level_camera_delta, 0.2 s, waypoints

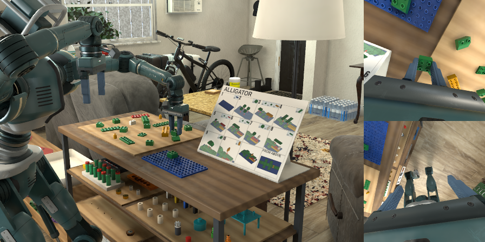R -274 263 1242, 0 100 0, -18 0 -98, 110. L -32 515 1673, 0 100 0, -77 -1 64, 30. Base. Camera 590, 0 27 96, 100 1 0

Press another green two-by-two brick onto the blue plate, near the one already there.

R500500500 L482500449500507500470 B500500500
